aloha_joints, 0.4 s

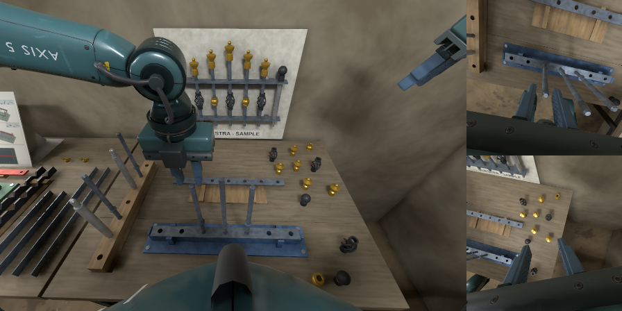R joints 130 68 -104 91 -74 88 0, 491 -377 419, 38 18 -91, 42 -91 0, 44. L joints 126 31 -112 120 -64 74 78, 347 88 279, 0 0 -100, -3 -100 0, 26. Torso joints 431. Base. Head 0 43. Camera 112 0 563, 73 0 -69, 0 -100 0
[2.200, 0.537, -1.958, 2.102, -1.118, 1.283, 1.364, 0.24, 2.269, 1.192, -1.816, 1.597, -1.295, 1.541, -0.003, 0.40, 0.431, 0.000, 0.000, 0.000, -0.002, 0.755]

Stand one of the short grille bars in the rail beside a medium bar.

[2.241, 0.779, -1.995, 2.129, -1.138, 1.395, 1.181, 0.24, 2.269, 1.193, -1.816, 1.596, -1.295, 1.542, -0.004, 0.40, 0.430, 0.000, 0.000, 0.000, -0.001, 0.755]
